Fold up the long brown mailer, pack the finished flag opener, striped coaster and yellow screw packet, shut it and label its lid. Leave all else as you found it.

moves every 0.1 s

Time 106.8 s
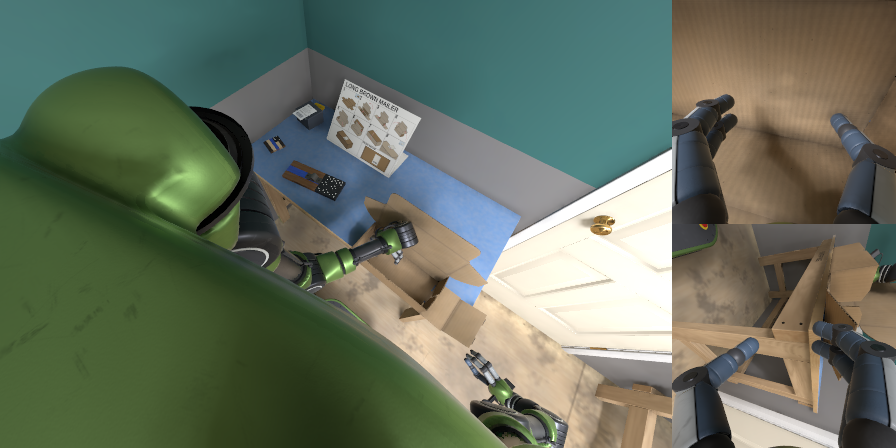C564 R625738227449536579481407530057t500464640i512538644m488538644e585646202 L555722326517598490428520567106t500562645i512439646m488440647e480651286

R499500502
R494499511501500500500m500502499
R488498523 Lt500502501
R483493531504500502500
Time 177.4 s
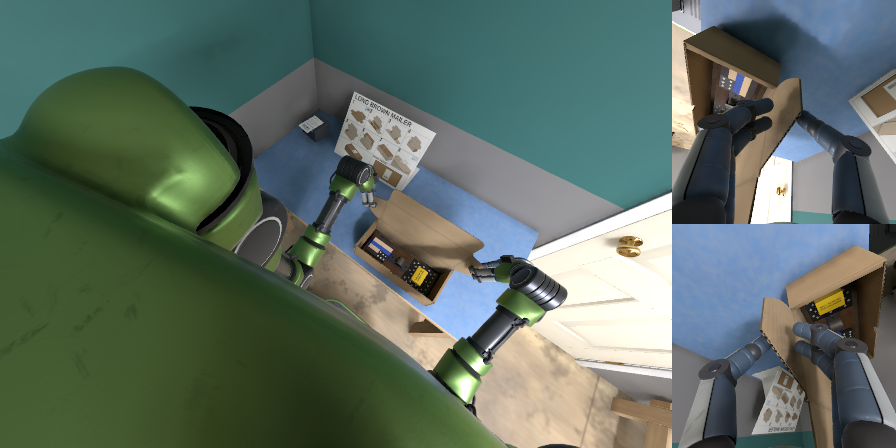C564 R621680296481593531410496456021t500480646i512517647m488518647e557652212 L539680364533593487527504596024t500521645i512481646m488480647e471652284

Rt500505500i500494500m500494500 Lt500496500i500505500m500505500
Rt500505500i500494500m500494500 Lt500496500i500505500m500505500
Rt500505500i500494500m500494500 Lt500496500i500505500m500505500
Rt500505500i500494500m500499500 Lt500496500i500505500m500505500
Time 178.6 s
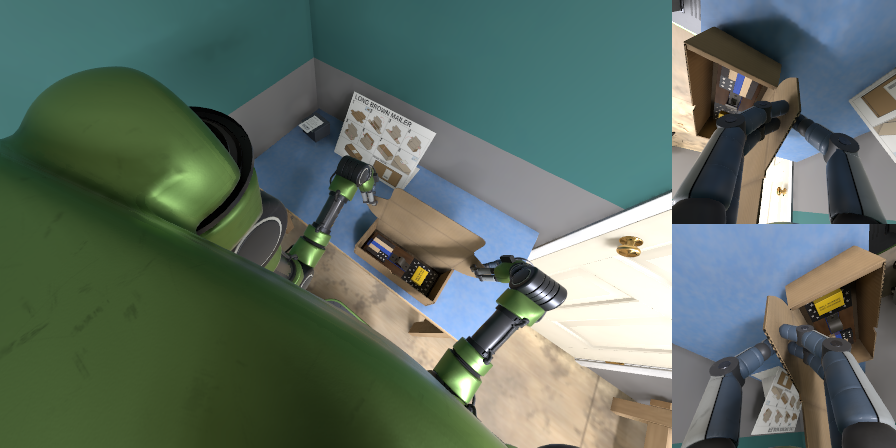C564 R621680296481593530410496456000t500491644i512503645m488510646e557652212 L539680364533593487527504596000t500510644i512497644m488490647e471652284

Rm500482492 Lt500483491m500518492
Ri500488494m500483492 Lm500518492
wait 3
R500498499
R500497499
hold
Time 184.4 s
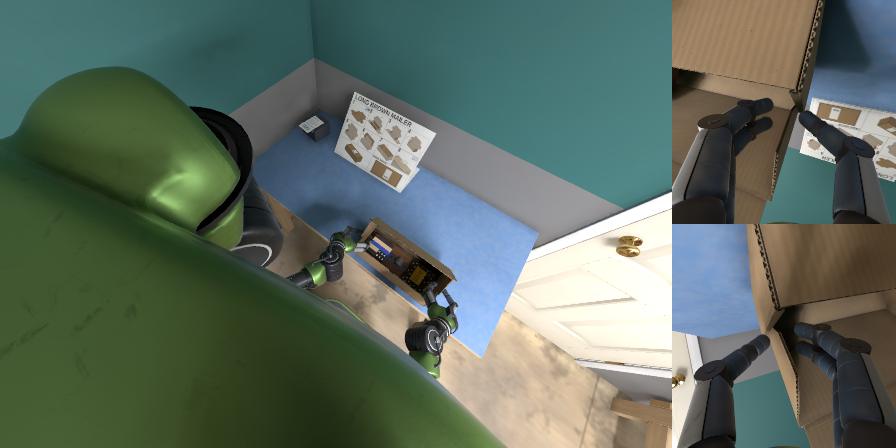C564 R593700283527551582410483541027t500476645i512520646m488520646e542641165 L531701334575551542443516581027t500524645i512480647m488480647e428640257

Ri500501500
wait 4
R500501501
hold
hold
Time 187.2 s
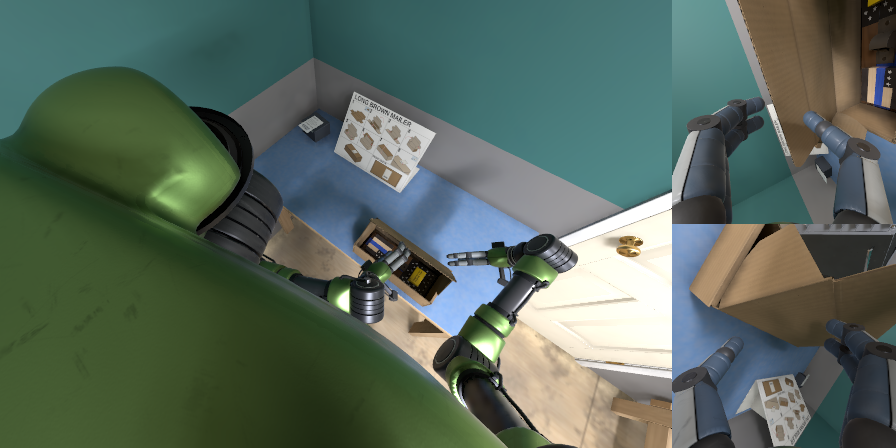C564 R602680305424564511435427479093t500444645i512554647m488554647e574647231 L549656303564534568457590495043t500531645i512471647m488470647e439647287

R454538555495479524500 L529477491467486481500
R459535542497482522500 L516486496479492488500
R465530531499484520500
R469527524499485519500 L502498500t500498500i500503500m500503500
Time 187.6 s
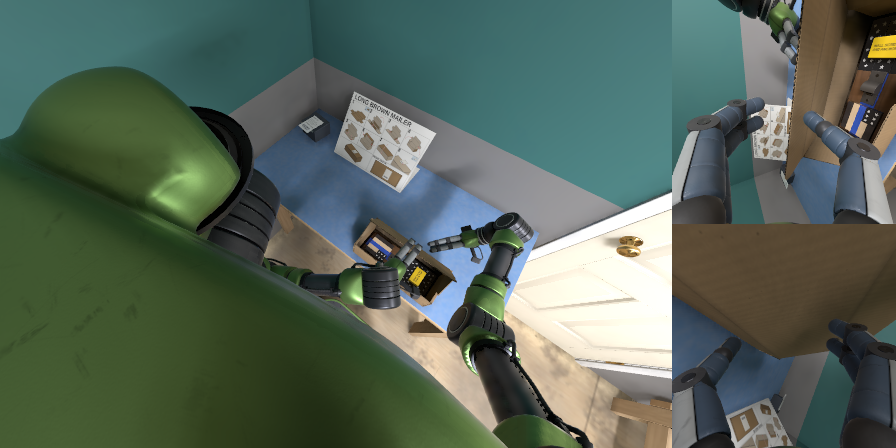C564 R590690319410543490461413471096t500442645i512556646m488556647e582638248 L555652301563542565470591470043t500531645i512471647m488470647e448650282

R467524523499489515500 L504509504t500497499i500503499
R464521523499494509500 L508520509t500499500i500502500m500502500
R469515517 L510526512t500496501i500505500m500505500
R479508509 L509525512m500505500
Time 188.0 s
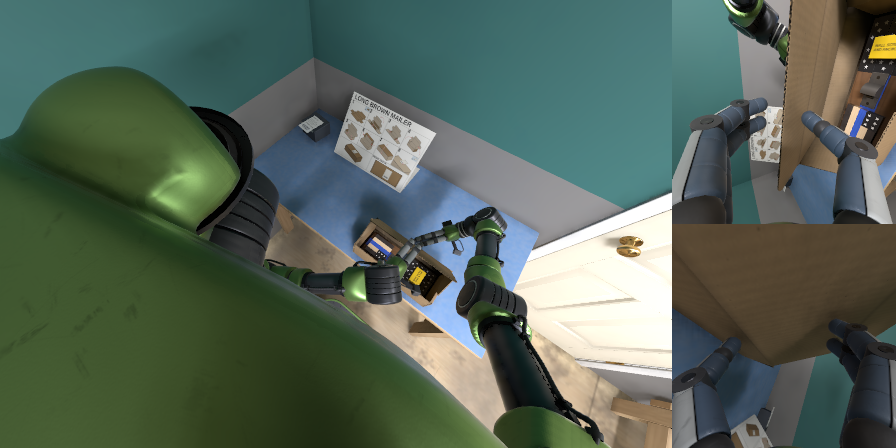C564 R580696325407532483474409469096t500442645i512556646m488556647e586627261 L558658304563542565471591470036t500527645i512475647m488474647e448650281

R490503502 L506517508t500496500i500505500m500505500
L503510503t500494500i500505500m500505500
Lt500494500i500505500m500505500
L500501499499500500500t500495500i500505500m500505500
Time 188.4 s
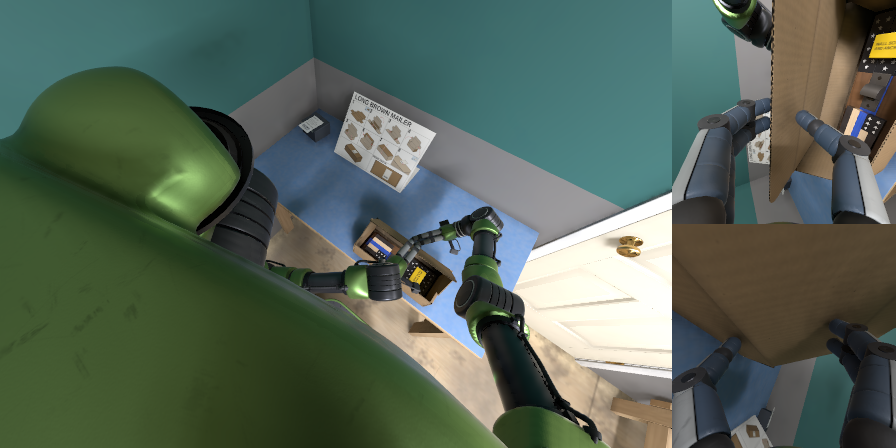C564 R579696326407533483473409469097t500442645i512556646m488556647e585628262 L559662306563542565471591470024t500521646i512481647m488480647e447650280

Lt500495500i500505500m500505500
Lt500495500i500505500m500505500
Ri500500501 Lt500495500i500505500m500505500
Lt500495500i500505500m500505500
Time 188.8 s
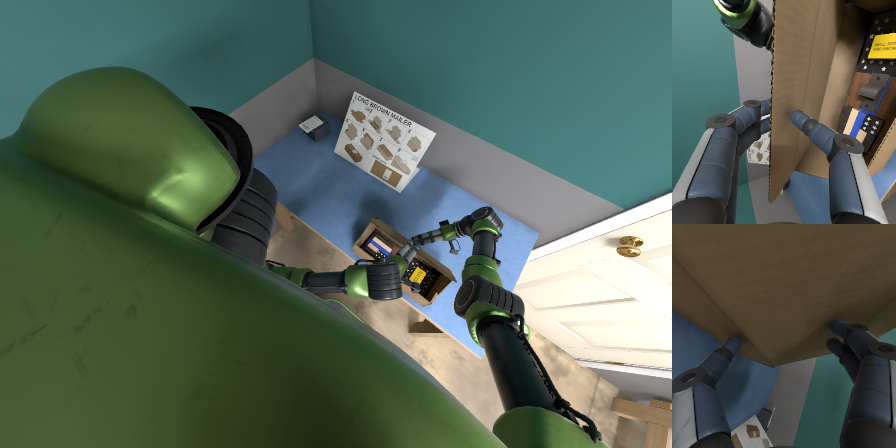C564 R579696326407533483473409469097t500442645i512556647m488556647e585628262 L559662306563543565471590469012t500515646i512486647m488486647e448650280

Lt500495500i500506500m500505500
Lt500495500i500506500m500505500
Lt500495500i500506500m500505500
Lt500494500i500500499m500505500
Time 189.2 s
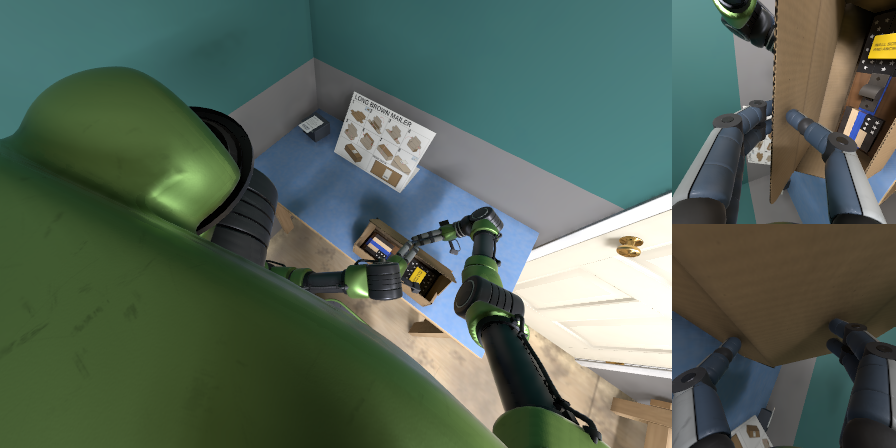C564 R579696326407533483473409469097t500442645i512556647m488556647e585628262 L559661306563543565471590469003t500510646i512490648m488491647e448650280

Lt500497499i500504498m500502499
Lt500489494i500511495m500509496
Lt500481489i500519492m500515492
Lt500477486i500521490m500519490
Ri500500499 Lm500518491
Lt500479488
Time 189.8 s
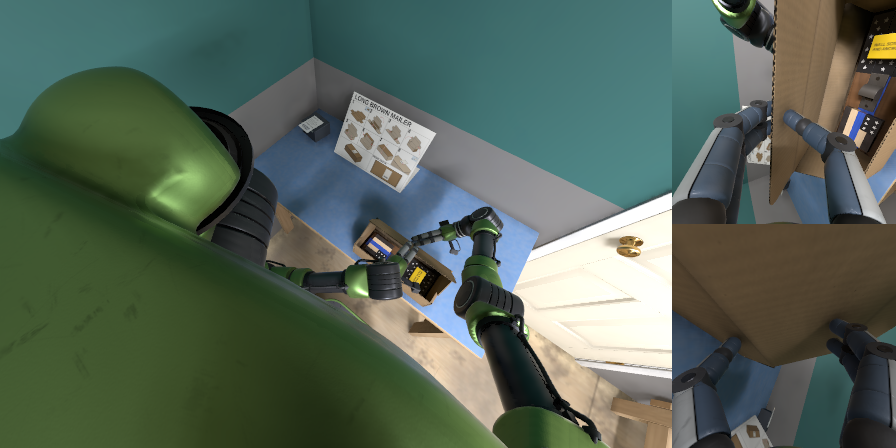C564 R579696326407533483473409469097t500442645i512557647m488556647e584628262 L559662306563543565470590469000t500507644i512492647m488493646e448650280

hold
hold
R498499498 L499498498
R498499497 L498497498
hold
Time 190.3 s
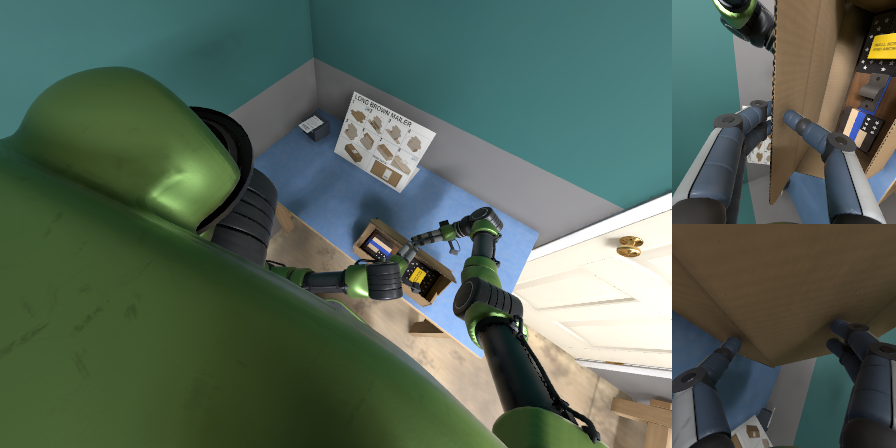C564 R578696326407533483473409469097t500442645i512557646m488556647e584628261 L559661306563543565470590469000t500508644i512492647m488493646e448650280

Ri500499501
hold
hold
R499499498 L496503497510500491500
R498499497500501500500 L494506495519500483500
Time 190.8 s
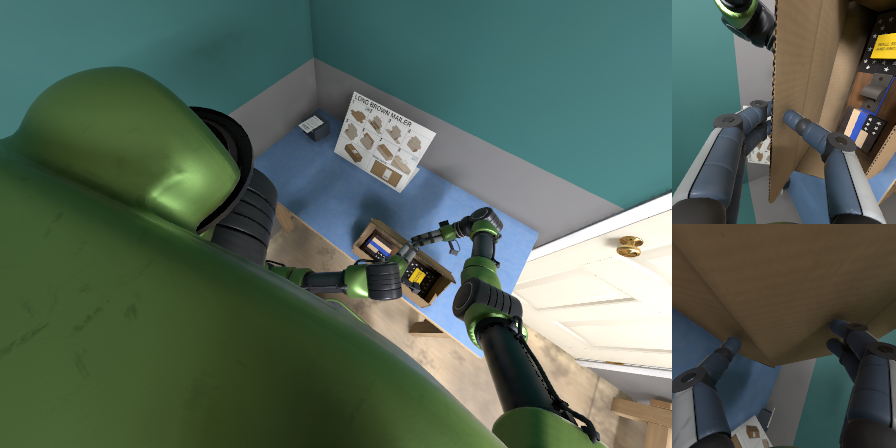C564 R578696326407533483473409469097t500442645i512557647m488556647e584629261 L559661306563541566472591470000t500507644i512492647m488492646e447650281

L491510492526501476500
L491511492528501474500
R498499498 L492513492528502473500t500480489i500522489m500520489
L493514492527502474500
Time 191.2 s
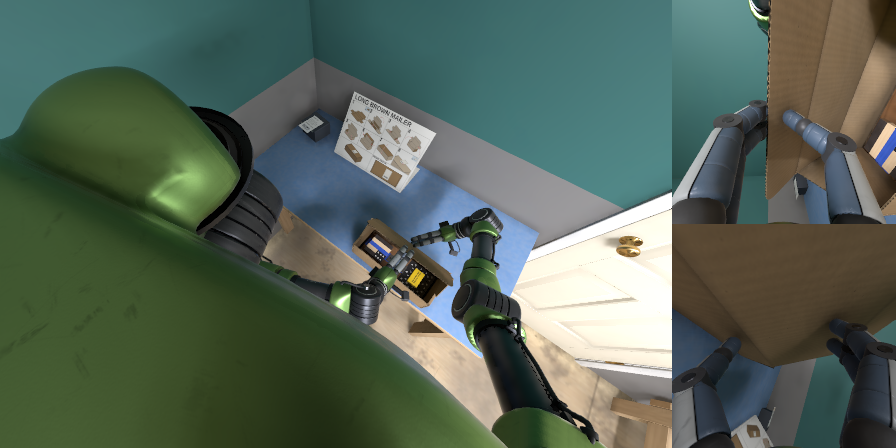C564 R578696325407533484473409470097t500442645i512556647m488556647e584630260 L557664304569504572497600497000t500507644i512490648m488490648e436646289

L493517491525502475500
R499500498501500499500 L493520489523502478500
R498500497502500498500i500499500 L493523488520502481500t500481491i500524488m500522488
L493525489515501486500
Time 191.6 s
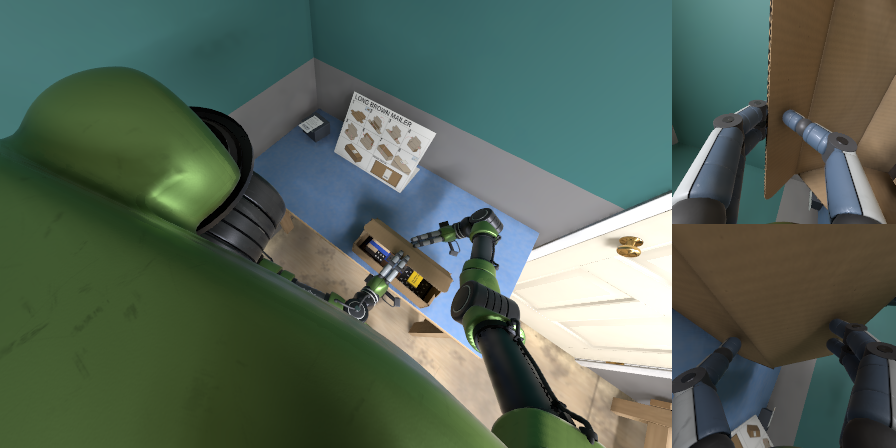C564 R578696325407534484472409469097t500442645i512556647m488556647e583631259 L554669301567471568521596521000t500507644i512490648m488490648e437646292

R498499497502500499500 L494526491
R498499497502500499500i500501500 L496526494504500497500
R499499498502500499500 L499527498499500502500
R499500497t500502501 L501527501494500506500t500484492i500524487m500523487
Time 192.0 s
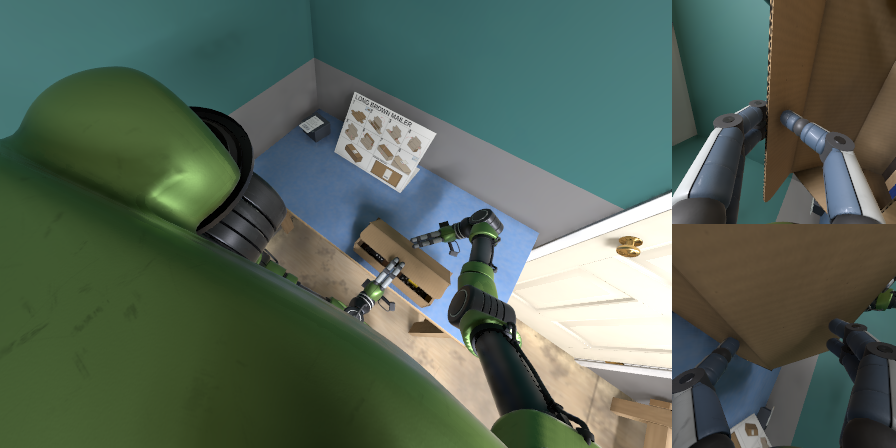C564 R578696325408536485470410467099t500440645i512556647m488556647e582632258 L553677299565461566527592528000t500504642i512490648m488490647e441647293

R498501497501500499500t500503501 L503526504490500509500t500487493i500525486m500524487
R498501497501500499500t500504501 L505524505489500511500
L504517505491500509500
Rt500505501 L503510503t500484492i500522488m500521489
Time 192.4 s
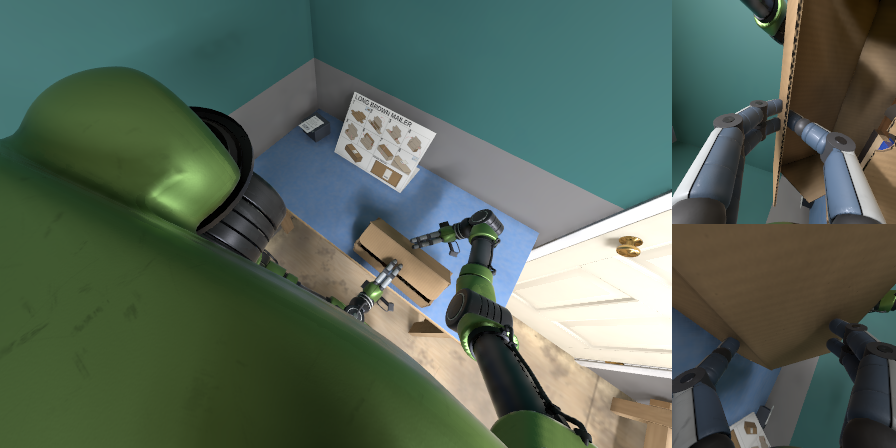C564 R578696325408538486469412465098t500441645i512557647m488556647e581634256 L554684300568474568519596519000t500507644i512492647m488492646e441647292

hold
hold
Rt500505501
hold
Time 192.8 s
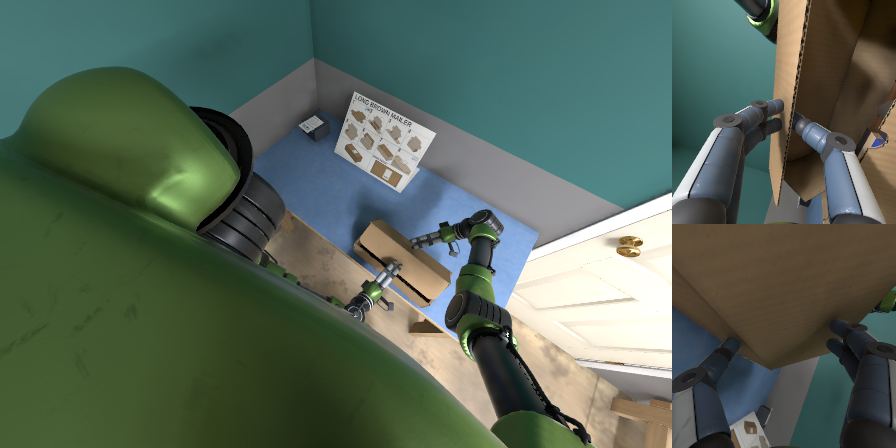C564 R578696325409538486469412465098t500441645i512557647m488556647e581634255 L554685300569476569517597517000t500507644i512493646m488492645e441647292

R498500497 L500504501497500503500t500490496i500511496m500510496
R498500496500502500500t500505501 L499509502494502506500t500499500i500501500m500501500
R498500495501502499500t500506501 L498514502489502511500t500501500i500499500m500499500
R497500495502502498500 L498517502484502517500t500502499i500498499m500498499
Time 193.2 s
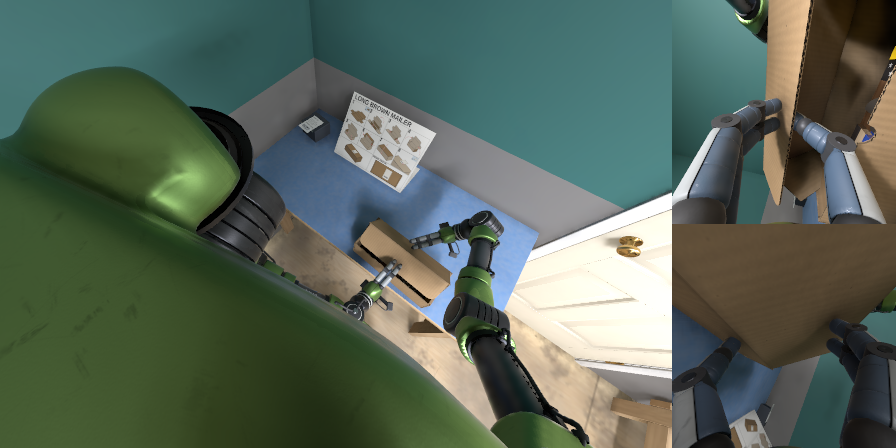C564 R578696324409539488467413464097t500442646i512557647m488556647e580635254 L554688300571485569511599510004t500509645i512489648m488489647e439647292

R497500495503501497500 L498518501480500521500t500500499i500502499m500502499
R496500495503500497500 L498518501477500524500t500501499i500502499m500502499
R496501495504500496500 L498518501476500525500t500508499i500496498m500497499
R496502495505500495500 L499518501475500525500t500511498i500494497m500494498
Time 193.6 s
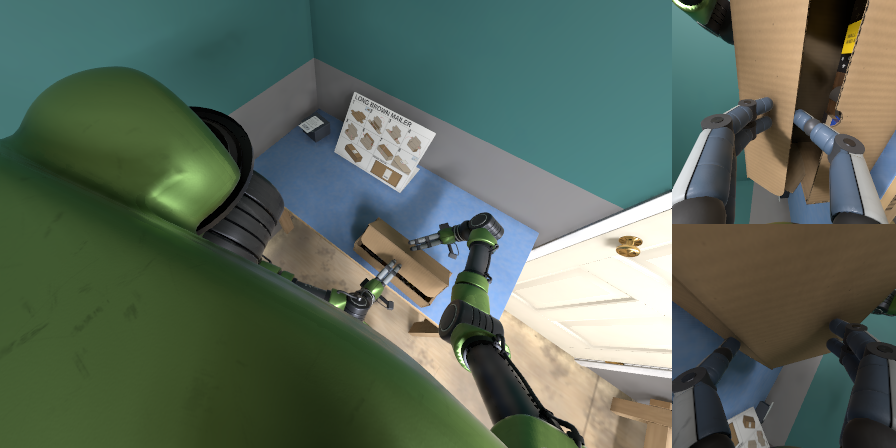C564 R577697324411544491463416460098t500441645i512557647m488556647e578638251 L553693301570518569487598489023t500519646i512480648m488479647e436646290

R496502495505500495500t500507501 L499517501476500523500t500509498m500496498
R496502495506500494500 L501513500479500520500t500505500i500496498m500497499
R495502494506500494500i500499500 L501512499483501516500t500500501i500499500
R495502493507500493500t500505500 L501512499486501513500i500500501m500501500
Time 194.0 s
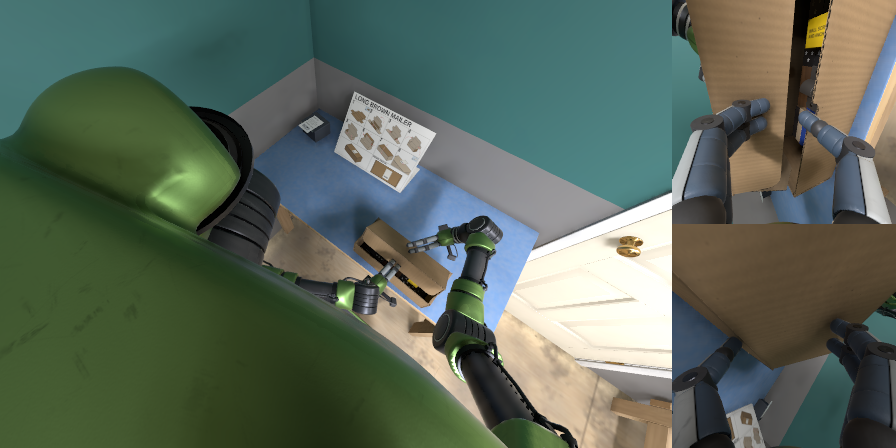C564 R576697323414550494458422455096t500443646i512557647m488556647e574642245 L553698301564545562467589469031t500524645i512477646m488475645e438647284

R495503493507500493500i500498500 L500512498488501510500i500501501m500502501
R495503494508500493500 L500511498491500508500
R494504493508500493500t500504500 L499512497494500506500t500502501i500499501m500498502
R494504493509500492500 L498512496496500504500t500496499i500504499m500501500
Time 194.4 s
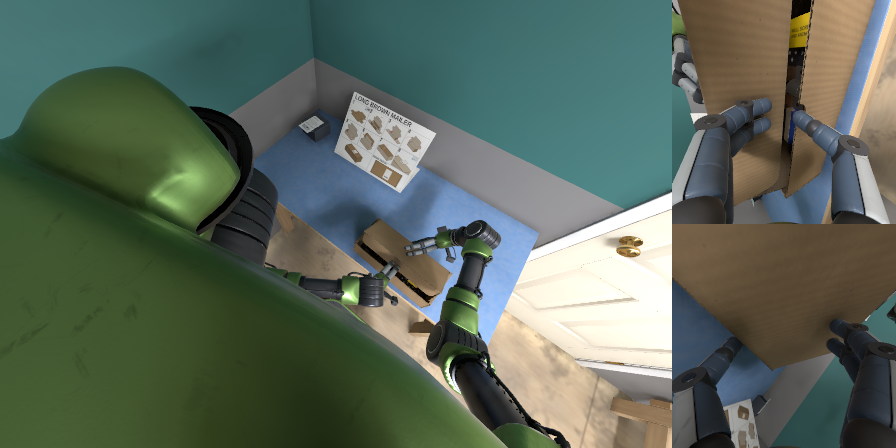C564 R576698322418557499451429448095t500444645i512557646m488556647e571645240 L553702300560555558460583461021t500517644i512479646m488479645e441648281

R494505493510500491500 L496512496t500494498i500508498m500504499
R493505493511500490500t500503501 L495511495t500499500i500505499m500502500
R493506492513500488500 L492506492500501500500t500503501i500502500
R494508492514500487500 L488501487502501498500t500510503i500496501m500494502
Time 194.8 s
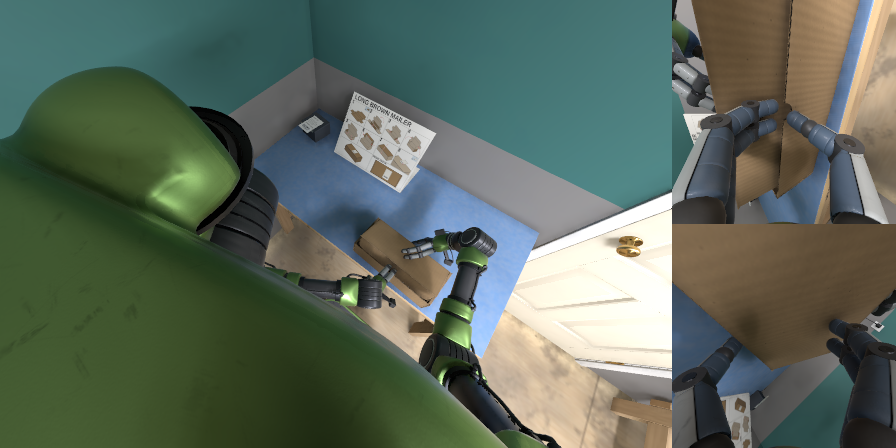C564 R574700321425566506444442441095t500444646i512556646m488556647e565648232 L550705299559557558459582461011t500513642i512486644m488486643e440648282

R494510493516500485500 L483494481503501496500t500513503i500491502m500491503
R495510494516499485500t500502501 L478488474503500497500t500511502i500490502m500490503
R496510496516499485500 L473484470
R497509496515500486500t500501500 L472481469t500503501
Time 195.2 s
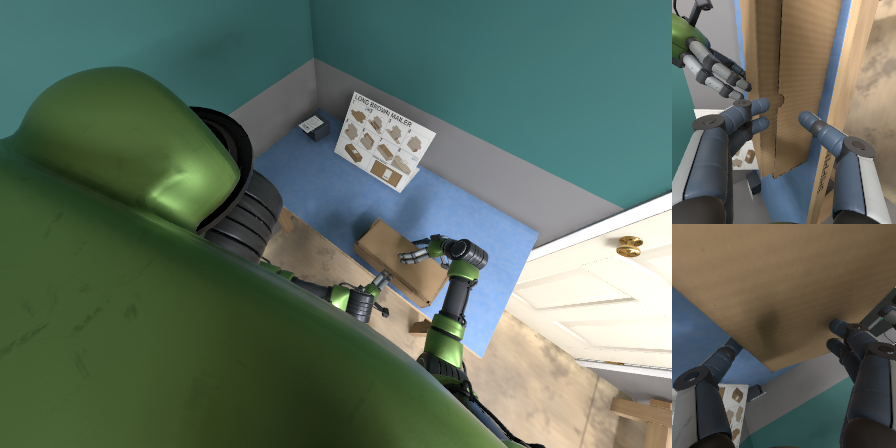C564 R574703320436575517437462432094t500445646i512556646m488556647e560651222 L544701291561553559462585463032t500525645i512476646m488476646e436646288

R498509497514500487500t500499500i500499501 L476483474
R498508497513500489500
R498507498510500491500t500498499 L493495492
Rt500498499
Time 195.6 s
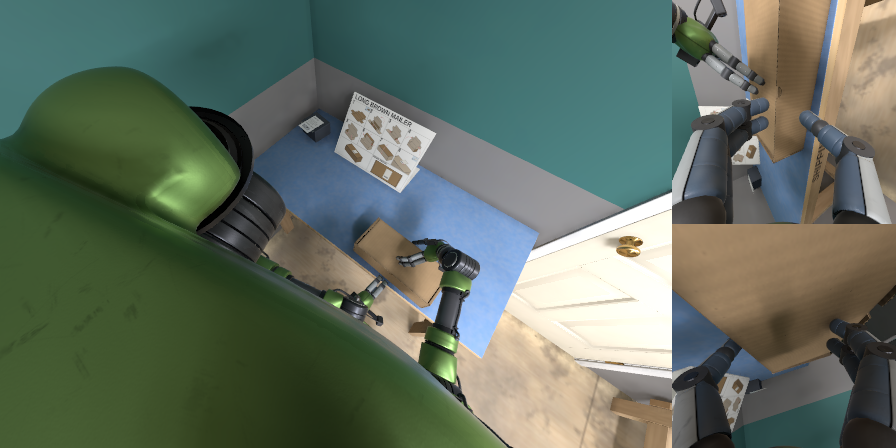C564 R574705320445579527433478429095t500444646i512557647m488556647e556652215 L539698286561553559462585463033t500526646i512476646m488476646e434644295

R499503498504500497500
R499504498
Ri500497501
hold
Ri500496501
hold
Ri500495501
L501500499
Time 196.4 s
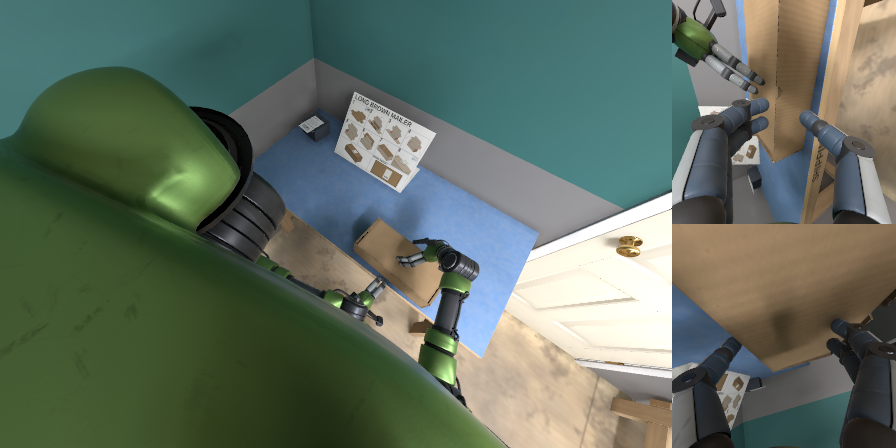C564 R574704320446579528433479429097t500443645i512558646m488556647e555652214 L539698286561553559462585463033t500526646i512476646m488476646e434644295

hold
Ri500494501
hold
hold
R501497499497500502500 L496499512498501502500
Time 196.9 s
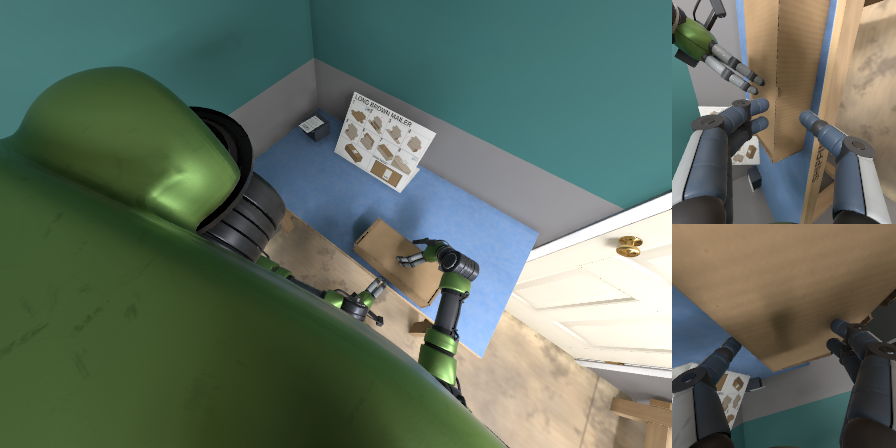C564 R574704320445579528433479429097t500443645i512558646m488556647e555652214 L540698286561553559462585463033t500526646i512476646m488476646e434645295

R504490500494501504500t500504500i500492501m500497500 L493497526497502504500
R514481496492508499500i500497500 L488495542494503506500
R523473490492515490500t500510501i500495501m500492501 L486494552493503507500
R531470481493520483500t500502500i500500499m500498500 L484493557492503506500
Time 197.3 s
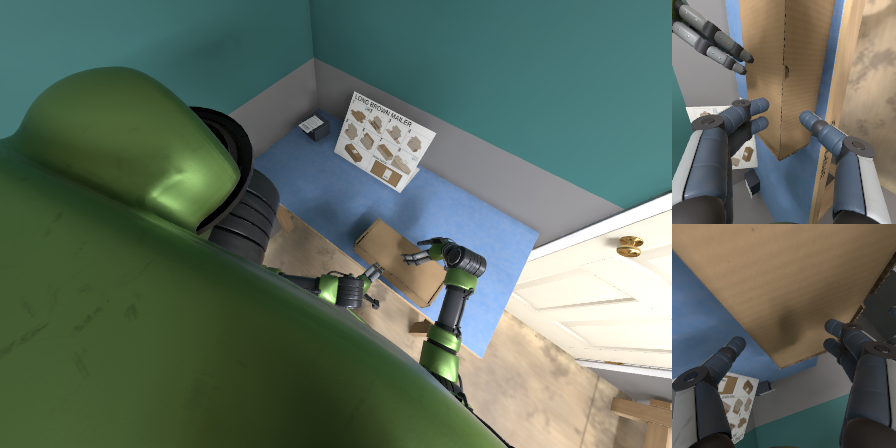C564 R578699318450583526426475437085t500449646i512551647m488551647e556652215 L536697299559561553455579459033t500526646i512476646m488476646e426642284

R535473472494521481500t500502500i500499500m500499500 L483493559493503505500
R538477465494521481500t500510500i500493500m500493500 L483493560493503504500
R540480459494521481500t500505500i500495500m500496500 L484494563493503502500
R541480455493522481500t500503500m500496500 L484494567492503501500
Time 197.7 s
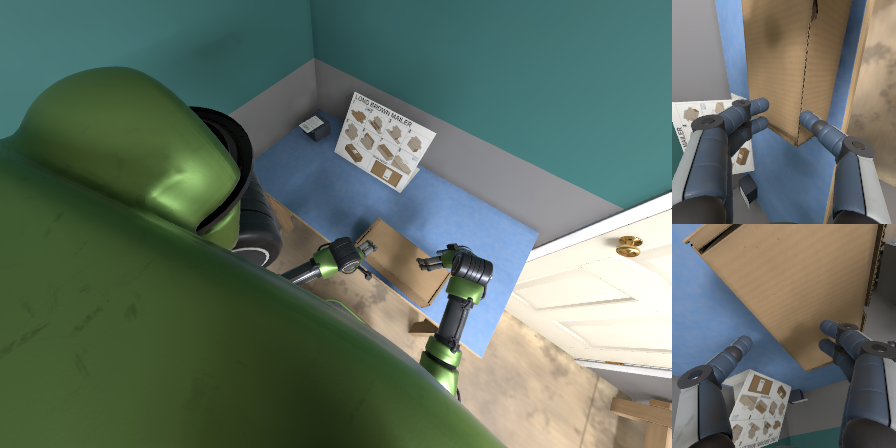C564 R591692308475592529410489457074t500455646i512546647m488547647e553652209 L532695319558568546450574454033t500526646i512476646m488476646e431643262

R542478453493523479500t500504500i500496500m500496500 L482495572493502499500
R542476451493525478500i500496500m500496500 L480496577493502497500
R539476454493525478500t500505500i500496500m500496500 L477498580495501495500t500498499i500501500
R532479461494522480500t500505500i500495500m500495500 L474500582496501493500t500495499i500503500m500503500
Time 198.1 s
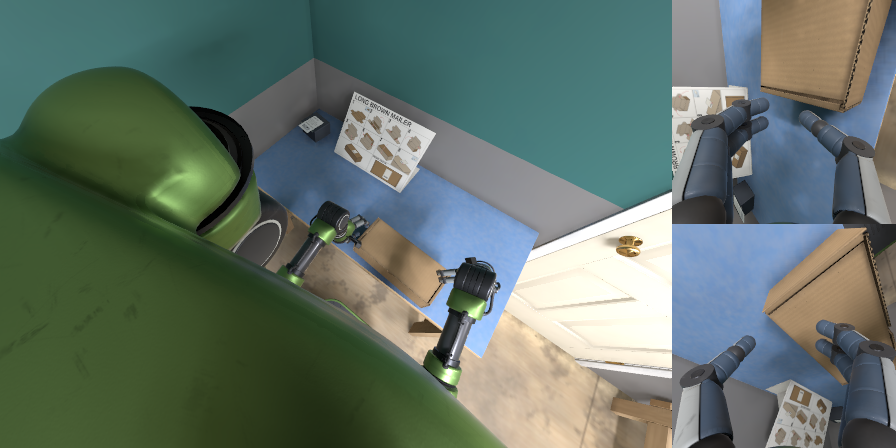C564 R604685293504597525402508483066t500460646i512542647m488543647e549652201 L526694343562569539452572450032t500525645i512476646m488476646e451648256

R523484473495517485500t500505500i500495500m500495500 L473501582499500491500t500499500i500501500m500500501
R514490484496510490500t500505500i500495500m500495500 L471503582501499489500
Rt500505500i500495500m500495500 L471505581504498488500
Rt500505500i500495500m500495500 L469507580507498487500
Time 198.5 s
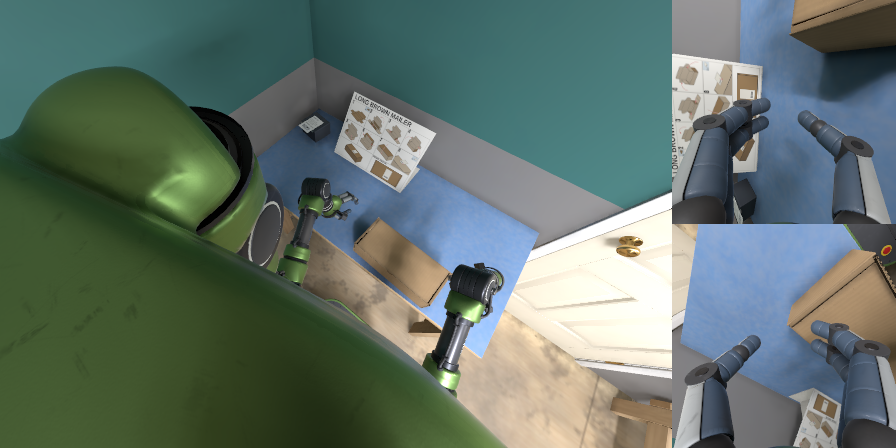C564 R609682287517597520402518493054t500466646i512537647m488537647e548652198 L518695369570560539461577450031t500524645i512477646m488476647e465652269

Rt500506500i500495500m500495500 L469508579510497487500
R499499499500500500500t500506500i500495500m500495500 L467509577513496487500m500501499
Rt500506500i500494500m500495500 L467510577516494488500
Rt500506500i500494500m500494500 L467510576519493489500
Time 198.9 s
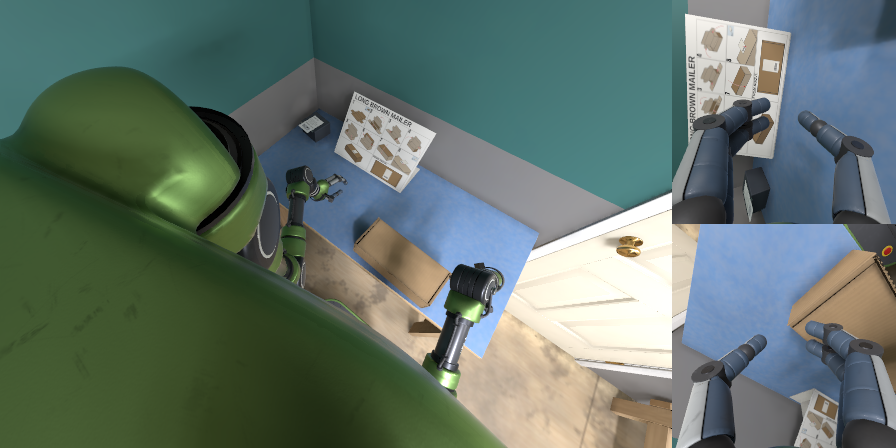C564 R609682287517597520402518494041t500473646i512531647m488531647e548652198 L508698394576543549475588460031t500524645i512477646m488477646e468652286

Rt500506500i500494500m500494500 L469510576521492491500
Rt500506500i500494500m500494500 L470509573522491493500
R500500499t500506500i500494500m500494500 L473508567521491495500
Rt500506500i500494500m500494500 L478506554517492497500
